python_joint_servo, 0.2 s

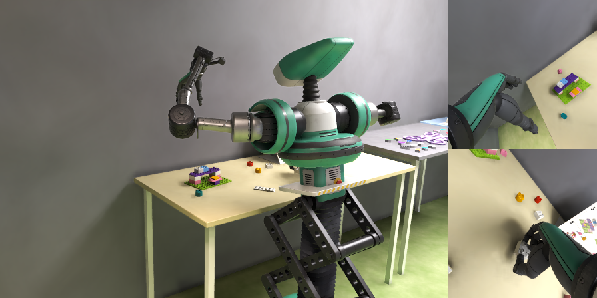R joints 42 89 -61 117 64 -29 16, 448 -335 768, 1 -1 -100, 92 38 0, 16, tips 17 24 106, 17 67 108, 6 44 72, -10 40 64, -21 39 58. L joints 98 60 -45 110 76 -105 41, 488 262 1164, 0 0 -100, -100 0 0, 96, tips 15 12 123, 21 -106 124, 4 -106 125, -13 -107 122, -28 -104 102. Torso joints 203. Base. Camera -1095 1210 1428, 79 -56 -25, -57 -82 2
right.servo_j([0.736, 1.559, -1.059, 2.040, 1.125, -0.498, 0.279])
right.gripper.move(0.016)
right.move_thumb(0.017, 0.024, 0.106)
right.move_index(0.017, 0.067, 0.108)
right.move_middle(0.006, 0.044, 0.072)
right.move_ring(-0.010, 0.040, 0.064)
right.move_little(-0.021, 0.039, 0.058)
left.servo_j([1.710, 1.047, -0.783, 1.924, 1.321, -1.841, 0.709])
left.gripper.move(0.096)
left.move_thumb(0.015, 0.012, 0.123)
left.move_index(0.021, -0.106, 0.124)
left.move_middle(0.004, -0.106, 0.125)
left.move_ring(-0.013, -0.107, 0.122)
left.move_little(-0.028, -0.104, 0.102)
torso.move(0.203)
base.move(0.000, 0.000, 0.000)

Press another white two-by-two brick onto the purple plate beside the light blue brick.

right.servo_j([0.774, 1.466, -1.015, 2.079, 1.004, -0.644, 0.432])
right.gripper.move(0.001)
right.move_thumb(0.018, 0.036, 0.102)
right.move_index(0.019, 0.054, 0.102)
right.move_middle(0.006, 0.043, 0.069)
right.move_ring(-0.010, 0.040, 0.061)
right.move_little(-0.020, 0.039, 0.055)
left.servo_j([1.710, 1.047, -0.783, 1.923, 1.320, -1.840, 0.709])
